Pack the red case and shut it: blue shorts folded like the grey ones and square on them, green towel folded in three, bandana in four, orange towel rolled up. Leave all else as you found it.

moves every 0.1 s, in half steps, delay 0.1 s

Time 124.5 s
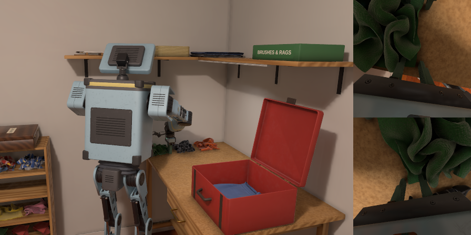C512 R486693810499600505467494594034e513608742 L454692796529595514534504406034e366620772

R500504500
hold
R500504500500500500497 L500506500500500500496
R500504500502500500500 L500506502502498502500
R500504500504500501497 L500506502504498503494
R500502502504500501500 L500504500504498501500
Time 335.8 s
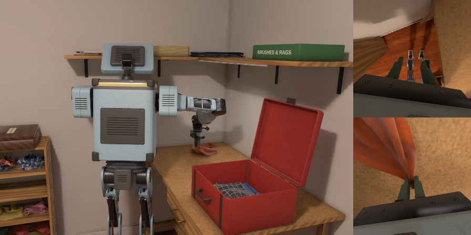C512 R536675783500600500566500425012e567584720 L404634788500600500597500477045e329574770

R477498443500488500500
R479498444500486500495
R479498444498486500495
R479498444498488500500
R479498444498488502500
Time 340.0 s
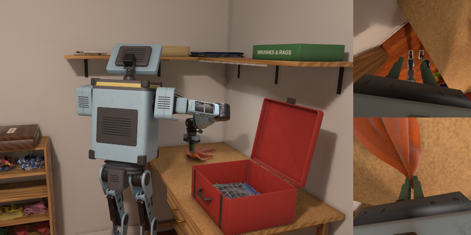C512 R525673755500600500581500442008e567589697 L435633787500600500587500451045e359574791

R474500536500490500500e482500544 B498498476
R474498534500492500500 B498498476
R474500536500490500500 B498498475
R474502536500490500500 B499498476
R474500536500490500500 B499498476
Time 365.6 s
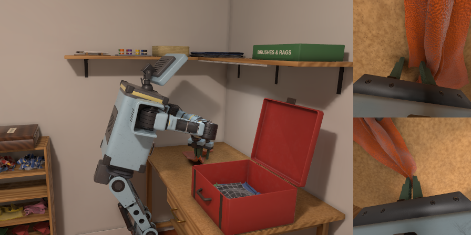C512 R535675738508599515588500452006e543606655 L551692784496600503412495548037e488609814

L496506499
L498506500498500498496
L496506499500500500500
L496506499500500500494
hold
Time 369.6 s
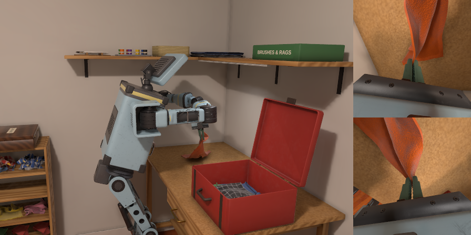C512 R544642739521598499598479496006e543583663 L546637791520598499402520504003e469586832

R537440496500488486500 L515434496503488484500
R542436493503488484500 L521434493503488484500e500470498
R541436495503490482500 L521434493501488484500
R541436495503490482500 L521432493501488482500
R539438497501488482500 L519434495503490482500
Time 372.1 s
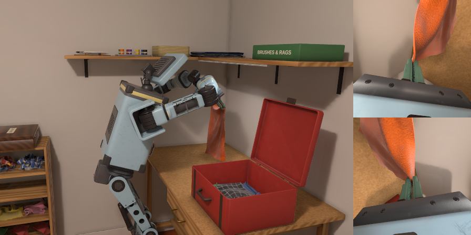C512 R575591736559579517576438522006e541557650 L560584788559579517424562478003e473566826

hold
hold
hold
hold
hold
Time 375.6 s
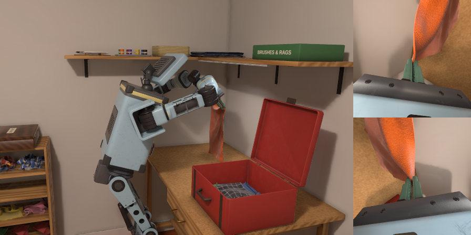C512 R575591736559579517576438522006e541557650 L560584788559579517424562478003e473566826

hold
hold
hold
R520504503501500496500 L519502505501500496500
R539506509501500492500 L539504511501500492500
R549510512504500490500 L547508512504500490500
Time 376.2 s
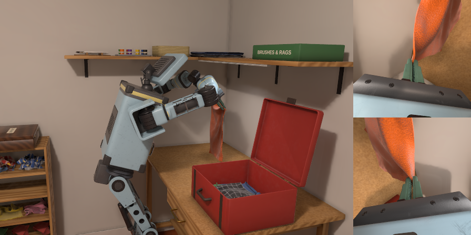C512 R578591736561578517574437522006e541558651 L563584788561578517425563478003e475567826

R547508512504500490500 L545506512504500490500e512500492
R545506512504500490500 L543506511502500490500
R545504512504498490500 L542504513502500488500
R545508512502498490500 L544506514504500490500
R547508512502500490500 L544506514504500490500
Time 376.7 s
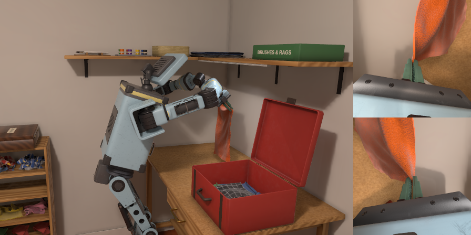C512 R591593740567572520569430520006e542562654 L575586792567572519431570480003e479568823

R547506512504500490500 L545504512502498490500
R545506512504500490500 L545504512502500490500
R545506510504500490500 L543504511504500490500
R545506510502500490500 L542506513504500490500
R545506512502500490500 L544506514504500489500
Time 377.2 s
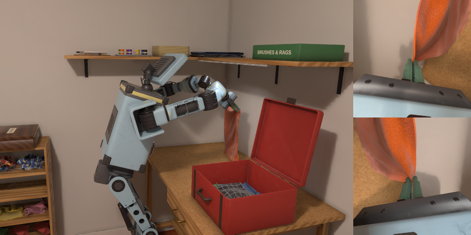C512 R604595743572565521563424518006e542566658 L588587796572566521437575482003e484571820

R539508511503500492500 L538508513502500490500
R512520502 L510518504
R483532493500500500500 L479530494500500500500e487506514
R466530488499500504500e506500477 L463532492499500504500
R461524489499500506500 L459524489499500506500
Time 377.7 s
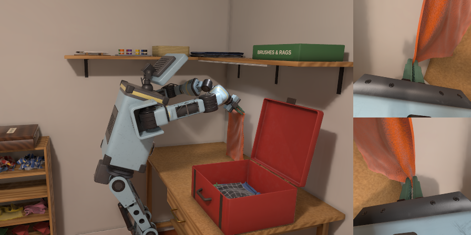C512 R607601744574563522560422518006e543568657 L591593797575563522440578483003e483574821

R463522490497500506500 L459524489497500506500
R464526488497500506500 L461526489497500506500
R464524488499502506500 L461524489499500506500
R461524489499502506500 L461522489499500506500
R461524489497500506500 L459524489499500506500
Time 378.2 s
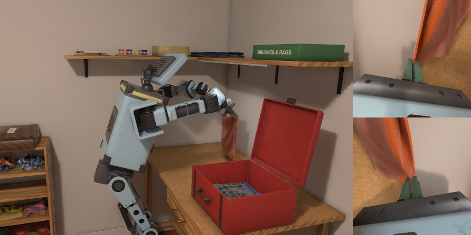C512 R597607741571567521564426518006e544569653 L579599794571567521436574482003e478576826

R463524490 L459524489499500506500
R463524490499500506500 L459524489497500506500
R463524490499500506500 L461526489497500506500
R463530490497500508500 L462532487499500508500
R463538490496500510500 L463536490498500510500e488504508
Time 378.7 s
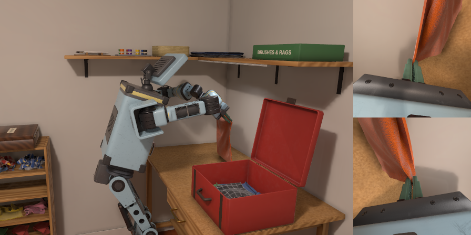C512 R586614738568571520568429520006e545571650 L568606790568571520432571480003e473579829

R463542490496500511500 L463540490496500511500e488506508
R463542490496500511500 L461540489496500511500e489506506
R465538490498500512500 L461540489498500512500
R465540490498500512500 L461542489496500511500
R464542488496500511500 L463544490496500511500
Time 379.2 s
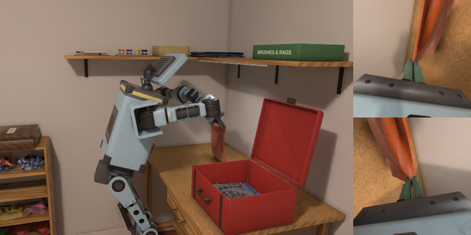C512 R576625735560578518575437522006e546575648 L558617787561578518426563479003e470581832

R463540490496500511500 L463540490496500511500
R463540490496500511500 L461540489498500512500
R465540490496500511500 L461540489498500512500
R463540490496500511500 L463540490496500511500
R463540490498500512500 L463540490496500511500
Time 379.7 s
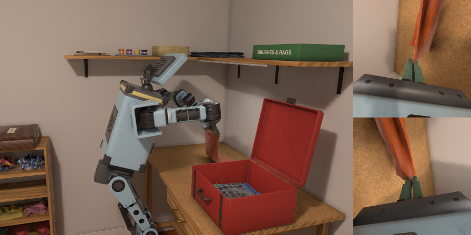C512 R566636732552584515581446524006e547580647 L547629784552584515420555477003e467585833

R463540492498500512500 L461540489496500511500
R467536490496500510500 L464538488498500512500
R479522494497500506500 L479522494499500508500
L492508499
hold
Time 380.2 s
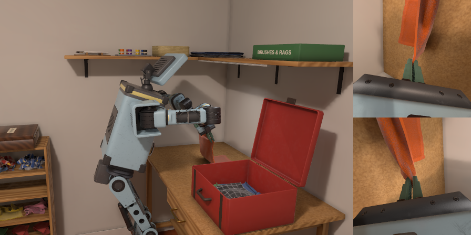C512 R558645729545588513585453525006e547584647 L539637782545588513415547476003e466587834

hold
hold
hold
hold
hold
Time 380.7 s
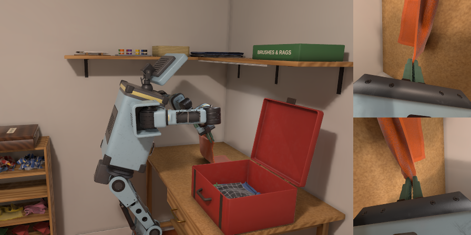C512 R558645730545588513585453525006e547584647 L539637782545588513415547476003e466587834

hold
B496500500
B485499500
B469498500
B456497501
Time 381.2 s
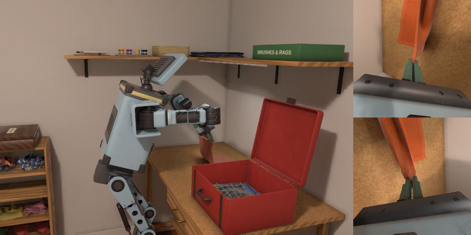C512 R555645729544589513585454525006e541584645 L537638781545588513415547475003e459587832

B448496501
B446496500
B451497500
L504502501 B461498500
B475499500
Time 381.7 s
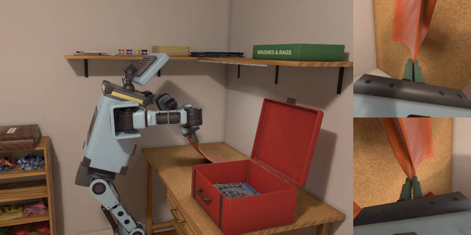C512 R528644719545588513585453525006e515584636 L509637771546588513416548475003e434587823

hold
hold
B500500500
hold
hold
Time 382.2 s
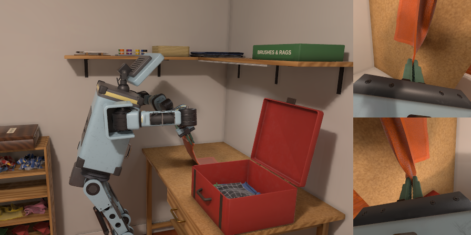C512 R525645718545589513585454525006e513584635 L506638770545588513415547475003e432587822

hold
hold
hold
hold
hold
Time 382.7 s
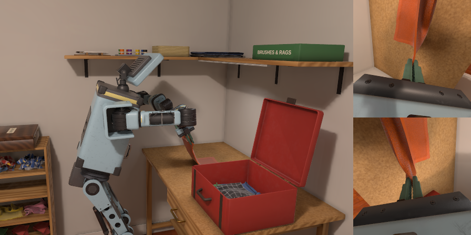C512 R524645718545588513585453525006e513584635 L506637770545588513415547475003e431587822

hold
hold
R489520496496500510500 L485520495496500511500
R475538494495500519500 L469538491494500523500
R471544493494500521500 L463544490493500527500
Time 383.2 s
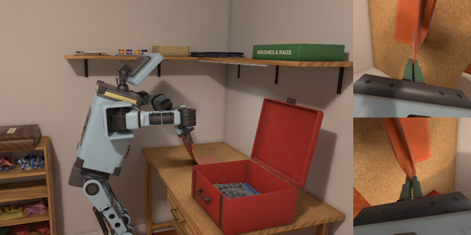C512 R522648717541591512587458526006e513586636 L503640769540591512413542475003e432589821

R471542491494500523500 L463542490491500527500
R471544491494500523500 L463544490491500527500
R471544491494500523500 L463544490491500529500
R471542491494500523500 L464542488493500529500
R471540491494502521500 L465540490494500525500
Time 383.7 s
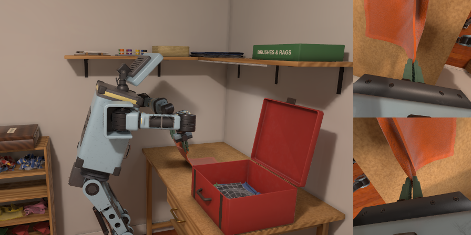C512 R514660715520598506594479528006e513594636 L493652766515599504405516472003e433593820

R473542491495500515500 L469544491494500521500
R475540494497500508500 L473544491495500517500
R477538494497500506500 L473544491496500513500e503512496
R477538492499500506500 L473542493496500513500
R477538492499500506500 L475540494496500513500
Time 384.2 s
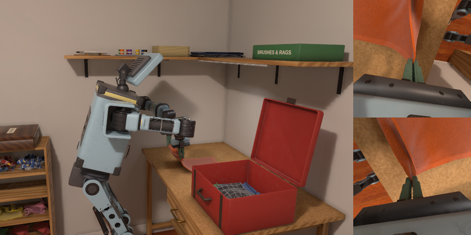C512 R507671713510600502596490528006e511601636 L485664764498600500404498472003e434597819

R477538492499500506500 L475544492496500513500
R477538494499500506500 L477542492496500513500
R479536494499500506500 L479540494496500513500
R485532495497500506500 L490536498495500515500
R490524496497500506500 L506528503495500515500
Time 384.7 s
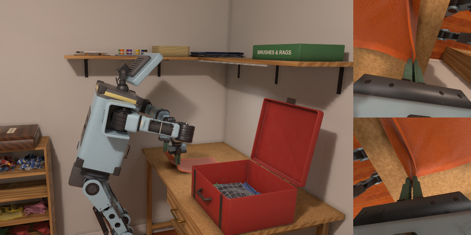C512 R501681711504600501596496528006e510607636 L479676762485599495405485472003e435603818

R490522496499500508500 L511524504495500517500
R490522498499500508500 L513522504495500517500
R494518499499500508500 L519520505494500521500
R498512500498500510500 L523520506494500525500
R500508500496500511500 L525518506494500525500
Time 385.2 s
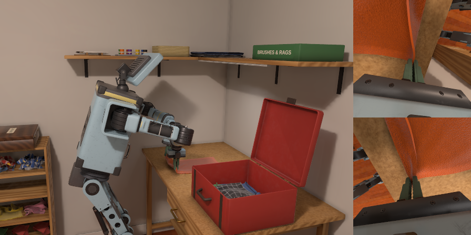C512 R499687710497600499596503528006e509610637 L483682763467594490410466474003e443608811

R500510500496500511500 L525520506494500525500
R500508502498500512500 L523524506493500527500
R500506500498500514500 L519528505493500527500
L512516502495500517500
hold
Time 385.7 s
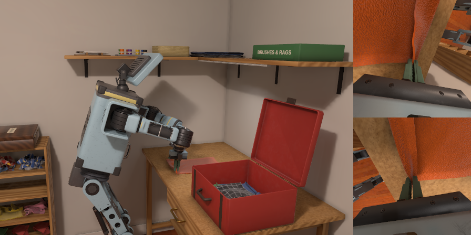C512 R499689710486599497595514528006e508612638 L489688765445582484421443477003e453614799

L500500502
R500500500
hold
hold
L500498500500500498510
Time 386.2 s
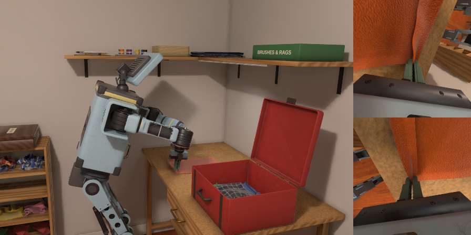C512 R499689710486599497595514528006e508612638 L489689765445582484422442477003e453614799

L502498500501500496500
L502498500501500496500e501490504
L504496501501500494503
L511484504505500483500
L517472505509500471505
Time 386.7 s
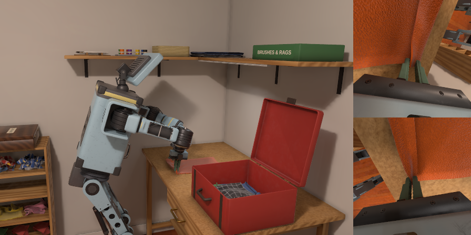C512 R499689710486599497595514528006e508612638 L490688765449585485419447476016e452611802

L510476502510500467500
L495490495510500467506
L489498494510500467500
L489498494510500467505
L489496492507500469500
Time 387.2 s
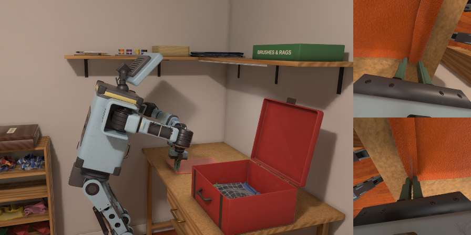C512 R499689710486599497595514528006e508612638 L490684765478597494407477473032e443606812

L489496492507500469506
L489496492510500467500e472490522
L489496492509500469500e477492518
L495496495505500483500
hold
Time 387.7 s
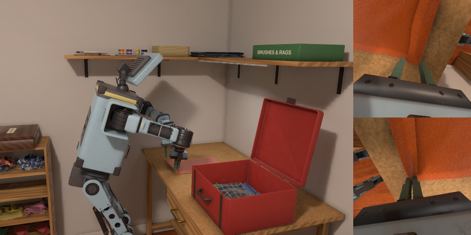C512 R499689710486599496595514528006e508613638 L487683763507600502404507472038e436604817

hold
hold
L494512499
L490524500500500498500
L488528500
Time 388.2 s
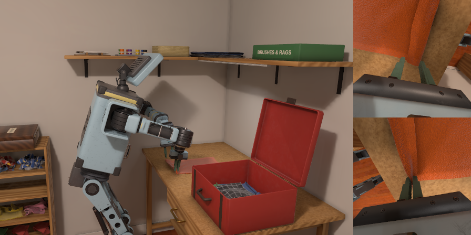C512 R499689710486599497595514528006e508613638 L487684763508600503404508472038e435606817

L488526500
L490528500
L490526498498500498496
L494516499
L500504502500500498496
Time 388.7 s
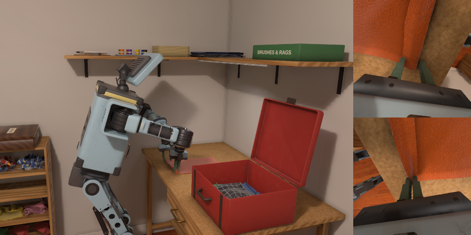C512 R499689710486599497595514528006e508613638 L484691762509600502404510472034e434609817

L504500501502500498496
L504502501500500498500
L504502501501500496496
hold
L502500500501500496496
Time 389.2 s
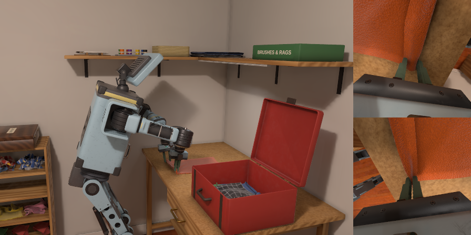C512 R499689710486599497595514528006e508613638 L485691763512599503405512472026e434609817

L504500501
L504500501500500498496
hold
L502500500
hold
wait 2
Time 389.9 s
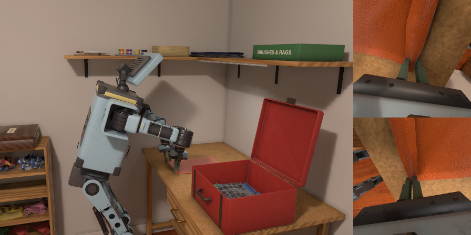C512 R499689710486599497595514528006e508613638 L485691763514599503405514472018e433609817

L502500500500500500497
hold
L502500500500500500497
hold
L500500500500500500497
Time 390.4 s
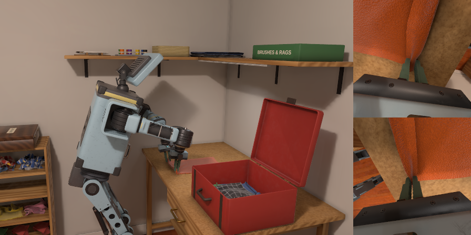C512 R499689710486599497595514528006e508613638 L486691763514599503405514472012e434609817

hold
hold
R502490500498500502500 L500494502499500508500
R502478500497500504500 L499486504497500516500
R504472501497500506500 L501482504495500517500
R504476499497500506500e504482503 L501482504495500519500
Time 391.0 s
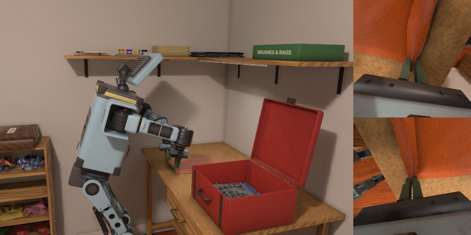C512 R499685710484599495595517527006e509611638 L486689764505600501404505472012e435607817

R510478502496500510500 L504484503494500523500
R515480505495500515500 L506484501491500529500
R515482505495500519500 L506486503490500533500
R515482505495500517500 L508484503491502531500e534492479
R515482505495500517500 L506484501493502531500
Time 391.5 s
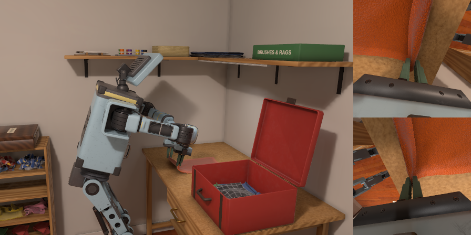C512 R503679711471595491592530526006e509609642 L487684764478597493406477473012e442605813

R515482505497500518500 L506484501493500529500
L504490501495500519500
R502498500
R498500500498500500500
hold
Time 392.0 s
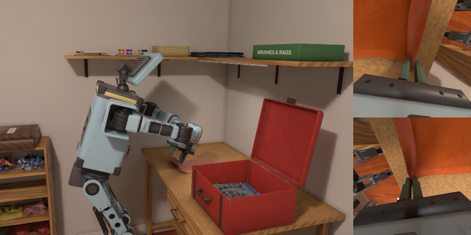C512 R505677712464593489589538526006e508609645 L488682764464593489411463475012e447606809

hold
hold
R498500500 L496500499 B501500500
R492500499 L492500499 B504500500
R488500498 L488500498 B506499500
R484502497 L486502498 B508499501
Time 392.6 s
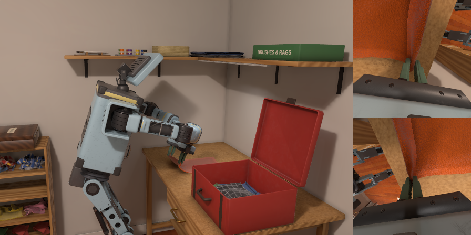C512 R505677712464593489589537526006e510609644 L488682764464593489411463475012e447606810

R481500495 L481500495 B511499501
R477500494 L476500496 B513498500
R475500494 L474500496 B513498500
R473502493 L472500495 B514498501
R470500495 L470500495 B515498501
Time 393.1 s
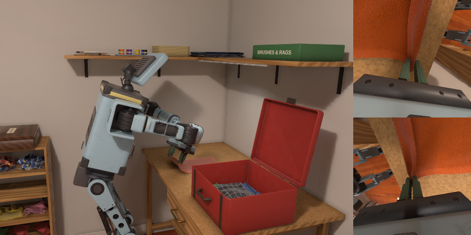C512 R505677711464593489589537526006e517609643 L488682764465593490411463474012e450606814

R470500495 L470500495 B515499501
R474500496 L475500494 B514499501
R474500496500502502500 L474500496 B513498500
R477498494 L476500496e490494509 B512498500
R481500495 L481500495 B510499501
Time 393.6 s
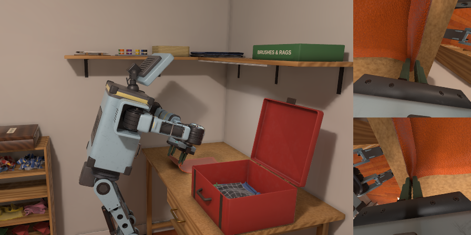C512 R505677711463592489589538525006e525610642 L488682764465593489411463474012e453605818

R484500497 L484500497 B508499501
R488500500 L488500500 B505499500
B503500500
R496500497
hold
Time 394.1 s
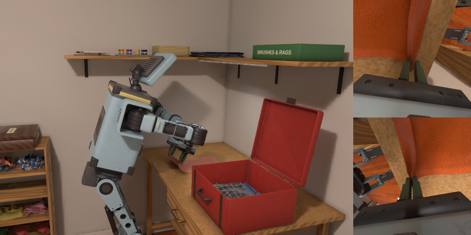C512 R505677712463592489589538525006e528611642 L488682764464593489411463474012e455605820

R500500500
hold
hold
R506502501498500510500 L506500501498500510500
R511502504494500521500 L510500504494500521500
R513502504494500525500 L511500504492500525500
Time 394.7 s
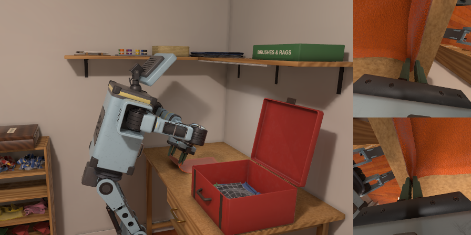C512 R506677712459590488587543525006e527612644 L489682765460591488413458474012e457606818

R513502504494500523500 L511500504492500523500
R513502504494500523500 L512500502494500523500
R513502504494500523500 L512500502494500525500
R515502505494500523500 L511500504494500523500
R515502505494500521500 L511500504494502521500
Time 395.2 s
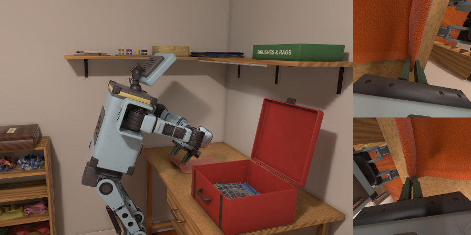C512 R510678713439578483575563522006e523616652 L492682766440578482426437478013e465610811

R515506505495500519500 L511502504495502519500
R515510505495500515500 L511506504495500515500
R515512505496500513500 L510508504498500514500
R513514504496498511500 L510508504498500512500
R513516504496498510500 L510506502498500512500
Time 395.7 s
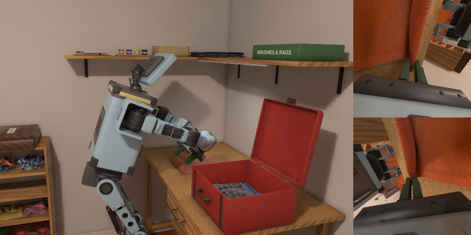C512 R515680715427566479563576518006e517619665 L495683767428566479437425482013e471615803

R513512504496500510500 L508504501496500510500
R508504501497500508500 L506504501497500508500
R500500500499500504500
hold
hold
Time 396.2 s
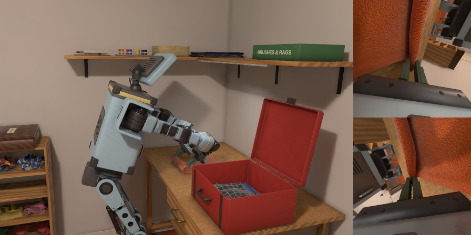C512 R517682715423560478558580517006e507619679 L497684767423560477442420483013e473617799

hold
R500502500 L502502502
R502510500501500494500e516502478 L504506503
R504520501502500488500e529504458 L504510501
R506522499504500487500e527504460 L506514501
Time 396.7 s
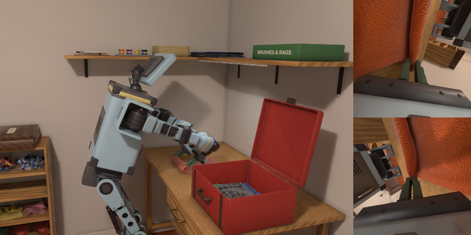C512 R517684715425563478560578518006e511619674 L497685767423560477442420483013e474617798

R506520501504500489510e519504469 L506514501
R504512503504502490504 L506506501500500498500
R502504502501502494510 L504500503503500496509
R502498500501500496500 L504496501503500494500
R502498500501500494504 L502500500501500496507
